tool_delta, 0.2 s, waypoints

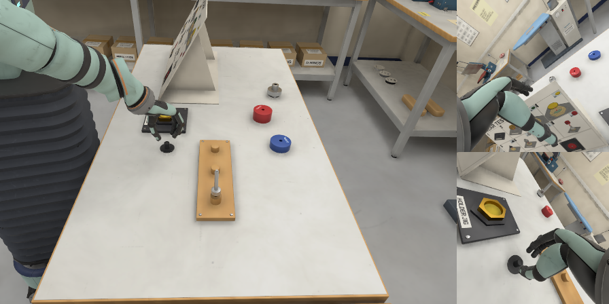R -132 478 633, 0 100 0, 87 0 50, 26, tips 13 20 104, 20 59 105, 5 59 105. L -131 193 897, 0 100 0, -96 0 -29, 81, tips 13 10 103, 18 -89 104, 3 -90 105. Base. Camera 525, 3 64 77, 100 -5 0

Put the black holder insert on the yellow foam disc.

R501500500500500500498t500501500i500498500m500499500 L500501500500500500500
